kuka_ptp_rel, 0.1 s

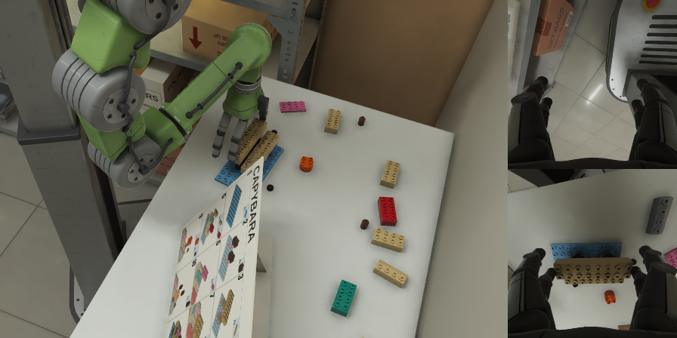R joints -35 -33 28 115 125 143 108, 262 -63 877, -2 2 -100, 63 78 0, 126, tips 18 -77 145, 18 77 145, -18 70 147, -18 -68 148. L joints -20 -18 -7 31 153 16 -52, -25 261 485, -8 13 -99, 0 -99 -13, 126, tips 18 74 147, 18 -74 147, -18 -74 147, -18 74 147. Torso joints 782. Base. Camera 85 -873 1815, 16 59 -79, 98 -18 6

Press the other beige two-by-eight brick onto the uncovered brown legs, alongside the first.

R: PTP_REL {A1 -0.01, A2 0.35, A3 -1.01, A4 0.01, A5 0.98, A6 -1.31, A7 0.97}
